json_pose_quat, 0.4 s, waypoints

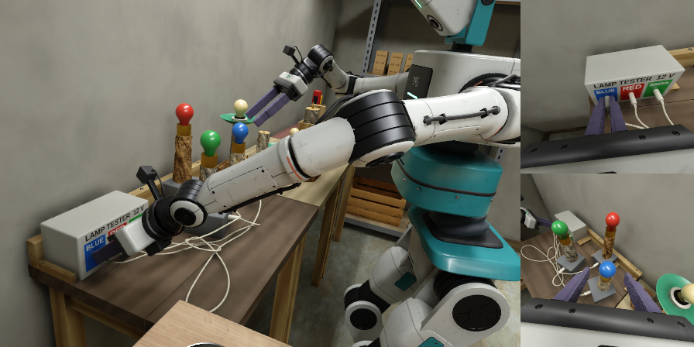R 542 -121 1019, 63 31 -71, 44 -90 0, 82. L 733 360 812, 74 -18 -64, -23 -97 0, 11. Base. Camera 368 910 1239, 12 -93 -35, -98 -17 10
{"right": {"position": [0.542, -0.121, 1.019], "rotation": [0.084, -0.901, -0.209, -0.372], "gripper": 0.082}, "left": {"position": [0.733, 0.360, 0.812], "rotation": [0.049, 0.900, -0.107, 0.419], "gripper": 0.011}, "base": [0.000, 0.000, 0.000]}

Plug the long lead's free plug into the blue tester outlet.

{"right": {"rotation": [0.086, -0.901, -0.207, -0.371]}, "left": {"position": [0.729, 0.361, 0.815], "rotation": [0.050, 0.898, -0.107, 0.423], "gripper": 0.024}}
